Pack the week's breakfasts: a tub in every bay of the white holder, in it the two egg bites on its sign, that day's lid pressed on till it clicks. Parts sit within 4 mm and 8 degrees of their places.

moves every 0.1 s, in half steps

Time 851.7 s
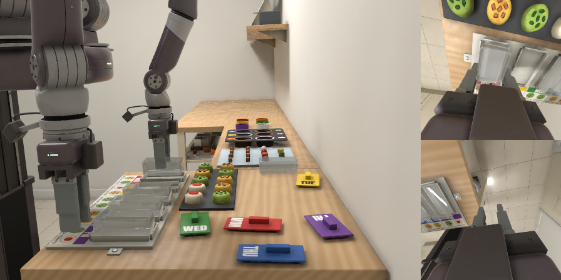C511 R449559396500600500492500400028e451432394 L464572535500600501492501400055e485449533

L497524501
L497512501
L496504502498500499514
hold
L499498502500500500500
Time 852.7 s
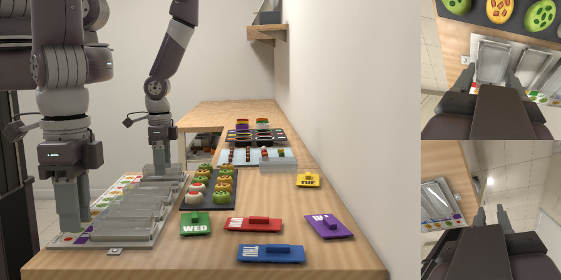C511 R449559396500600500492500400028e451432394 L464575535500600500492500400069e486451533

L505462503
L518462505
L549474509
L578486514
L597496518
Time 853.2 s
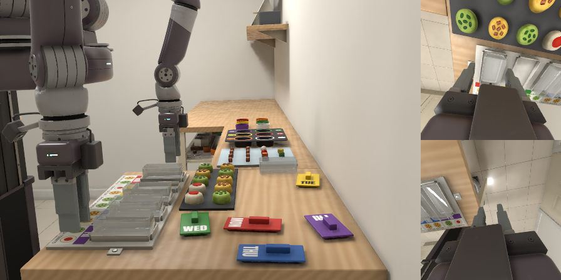C511 R449559396500600500492500400028e451432394 L474567536500600500492500400069e485441536

L606500519
L606500519
L604500518
L604502518
L604502518
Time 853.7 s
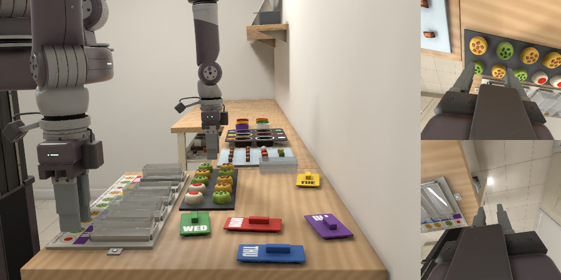C511 R449559396500600500492500400028e451432394 L502568541499600500492500400069e489442541

L606500519
L604500518
L604502518
L603502519
L600500520
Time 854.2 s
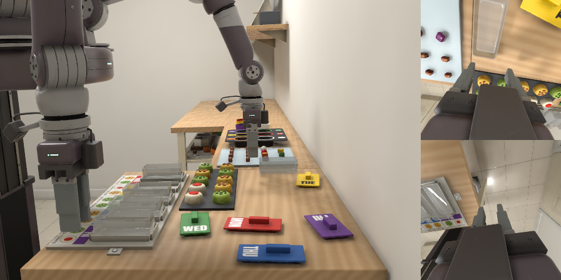C511 R449559396500600500492500400028e450432394 L530569547499600500492500400069e495452544

L591500516
L567500512
L542500507
L518500502
hold
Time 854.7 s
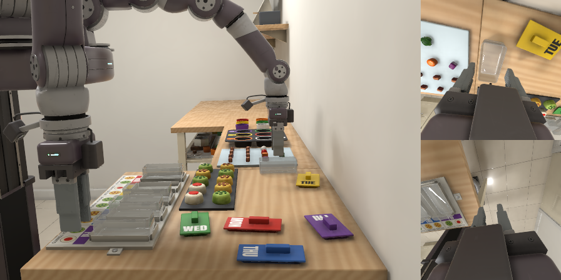C511 R449559396500600500492500400028e450432394 L546569549499600500492500400069e498462545

L499498502
hold
hold
hold
L497508501500498500500
L496516502
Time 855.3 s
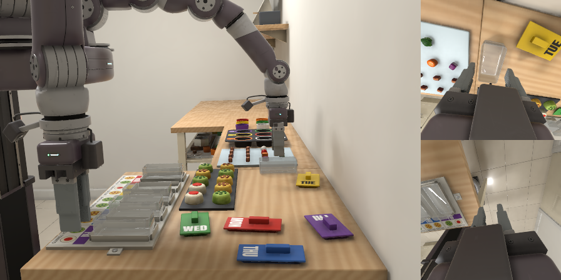C511 R449559396500600500492500400028e450432394 L546570550500600500492500400069e498463545

L496528502
L499536502
L497534501
L499522502
L499510502
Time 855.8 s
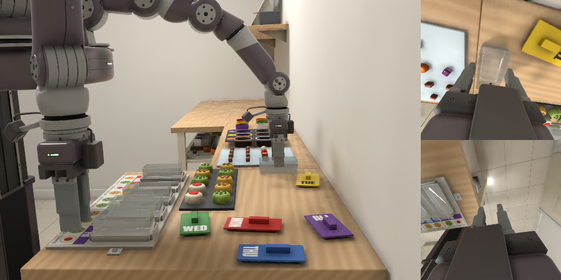C511 R449559396500600500492500400028e450432394 L546578550499600500493500400069e497471545

hold
hold
hold
L497498501500500500484
hold
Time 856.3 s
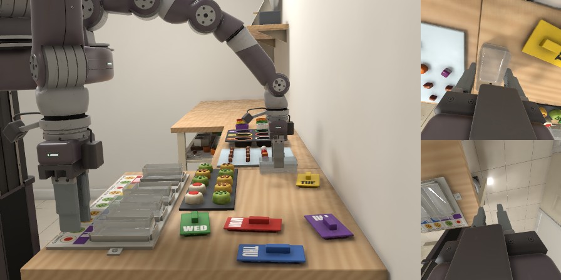C511 R449559396500600500492500400028e450432394 L546578550500600500493500400055e497471545

hold
L499498502500500500497
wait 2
L496484499
L489466498
L467446487
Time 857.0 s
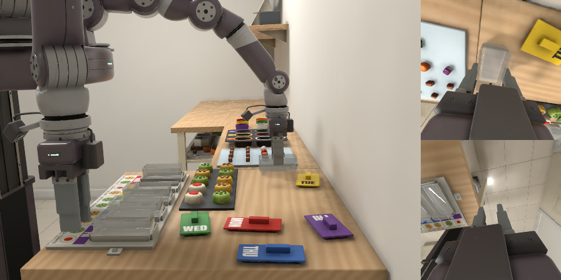C511 R450559396500600500492500400028e450432394 L546575550500600500493500400055e498467545

L441440477
L417450465
L401468457
L393482454
L393488454
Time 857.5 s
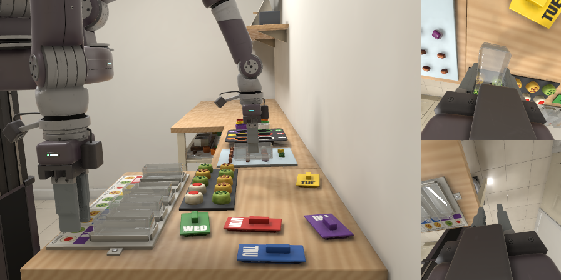C511 R449559396500600500492500400028e450432394 L525565540500600501493501400055e493445539

L392490456
L392490456
L391490454
L393490454499502502500
L393490454
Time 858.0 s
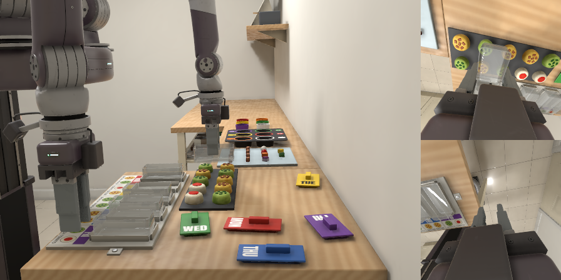C511 R449559396500600500492500400028e451432394 L497562527500600500492500400055e485436529

L392490456
L392492456
L392494456
L397504456
L409516462
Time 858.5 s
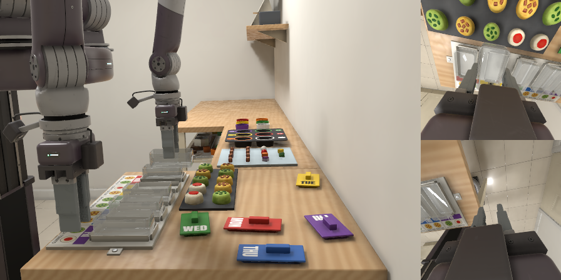C511 R449559396500600500492500400028e451432394 L470561515500600501492501400055e476434511

L439524476
L467528487
L487520498
hold
hold
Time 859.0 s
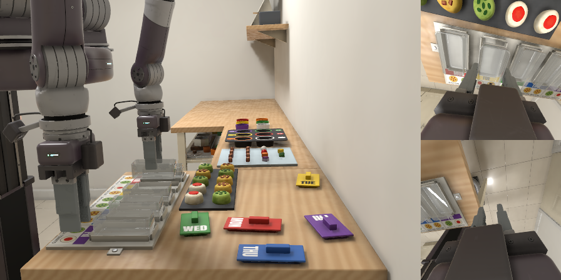C511 R450559396500600500492500400028e451432394 L462566511500600501492501400055e473440504

hold
hold
L499510502498502499500
L501522503
L501528503
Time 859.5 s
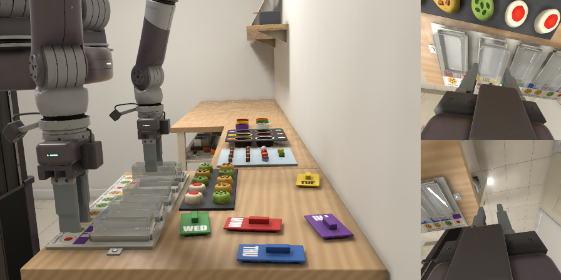C511 R449559396500600500492500400028e451432394 L462568511500600500491500400055e473442503

L501528503
L498526503
L498522503
L499512502
L499504502500502500514
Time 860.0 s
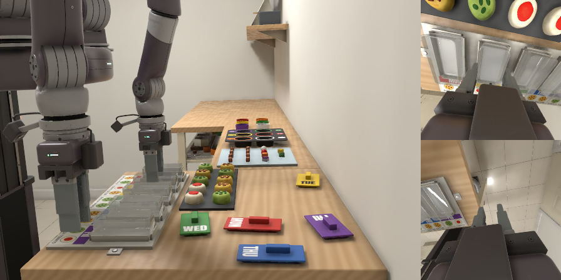C511 R449559396500600500492500400028e451432394 L462574511500600500491500400055e475449503

hold
hold
hold
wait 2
L499486502
L501472503
